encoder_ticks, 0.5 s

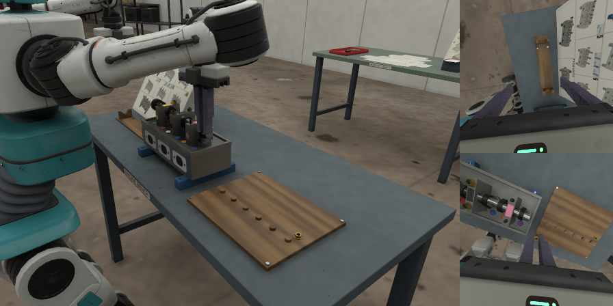R joints 117 58 -107 123 -75 88 -123, 369 -237 180, 0 -1 -100, 10 -100 1, 12. L joints 105 62 -91 102 -80 101 -57, 443 324 215, 0 0 -100, 99 -15 0, 128. Torso joints 357. Base. Camera -178 -865 504, 65 63 -43, 70 -71 1
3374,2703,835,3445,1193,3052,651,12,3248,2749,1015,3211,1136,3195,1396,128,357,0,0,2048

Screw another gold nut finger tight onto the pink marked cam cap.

3345,2519,900,3352,1231,3047,314,0,3247,2749,1014,3212,1136,3194,1396,128,358,0,0,2048
